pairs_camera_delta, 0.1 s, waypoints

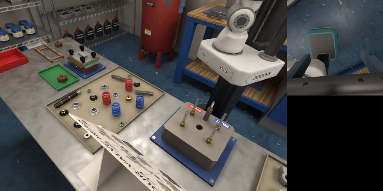R 157 -456 870, -6 73 68, -41 -64 65, 110. Base. Camera 570, 6 -73 -68

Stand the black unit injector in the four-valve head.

base forward=+7 left=+0 turn_left=+0.3
